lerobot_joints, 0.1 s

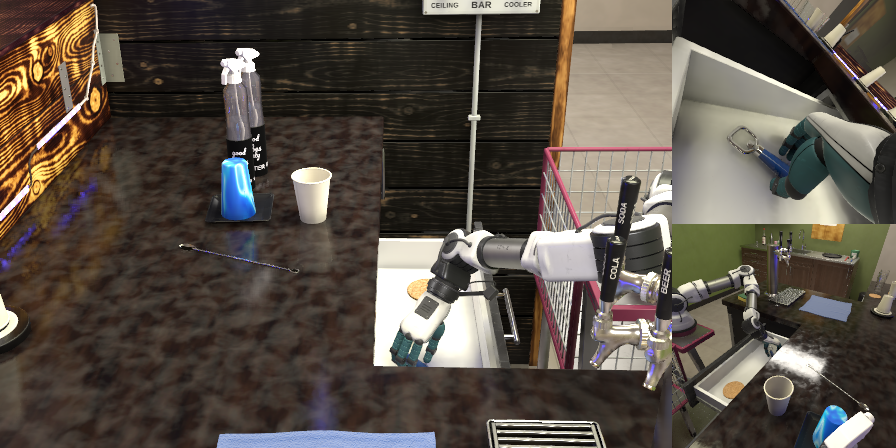R joints 24 76 -72 125 -52 -76 58, 450 -616 20, -8 -11 -99, 77 -64 2, 36, tips 15 21 124, 21 72 125, 4 72 125, -13 73 122. Camera 1814 -665 1006, -89 -7 -45, -6 100 -3
{"j1.pos": 23.8, "j2.pos": 76.1, "j3.pos": -71.9, "j4.pos": 124.9, "j5.pos": -51.7, "j6.pos": -76.2, "j7.pos": 58.4, "grip.pos": 37, "thumb_x.pos": 15.0, "thumb_y.pos": 21.4, "thumb_z.pos": 124.2, "index_x.pos": 20.7, "index_y.pos": 71.9, "index_z.pos": 125.2, "middle_x.pos": 4.5, "middle_y.pos": 72.0, "middle_z.pos": 125.2, "ring_x.pos": -12.5, "ring_y.pos": 72.8, "ring_z.pos": 121.8}

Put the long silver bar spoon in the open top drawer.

{"j1.pos": 23.4, "j2.pos": 74.6, "j3.pos": -73.1, "j4.pos": 125.3, "j5.pos": -53.6, "j6.pos": -76.0, "j7.pos": 58.8, "grip.pos": 37, "thumb_x.pos": 14.8, "thumb_y.pos": 21.8, "thumb_z.pos": 124.2, "index_x.pos": 20.6, "index_y.pos": 72.0, "index_z.pos": 125.2, "middle_x.pos": 4.5, "middle_y.pos": 71.8, "middle_z.pos": 125.1, "ring_x.pos": -12.5, "ring_y.pos": 72.9, "ring_z.pos": 121.8}
